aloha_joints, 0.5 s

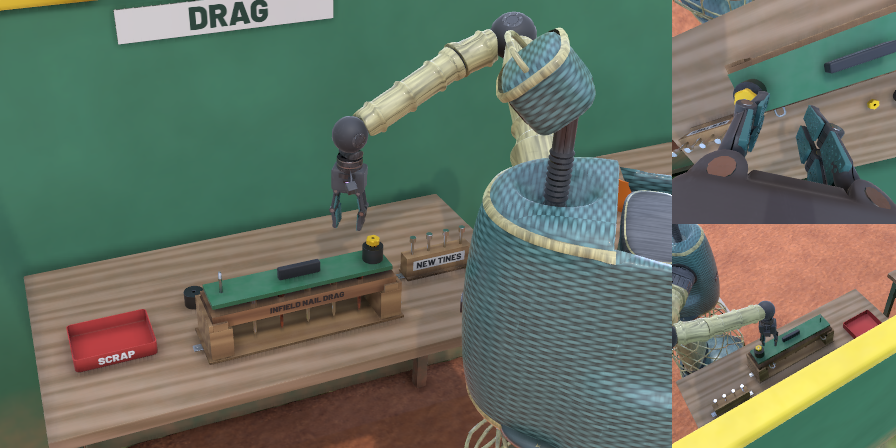R joints 153 62 21 129 -75 -67 134, 548 -366 1028, 1 0 -100, 100 6 1, 48. Torso joints 670. Camera 27 1431 2116, 25 -82 -51, -96 -29 0
[2.673, 1.075, 0.362, 2.250, -1.316, -1.177, 2.347, 0.43, 0.670]

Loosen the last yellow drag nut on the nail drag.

[2.845, 1.190, 0.202, 2.362, -1.385, -1.236, 2.666, 0.43, 0.669]
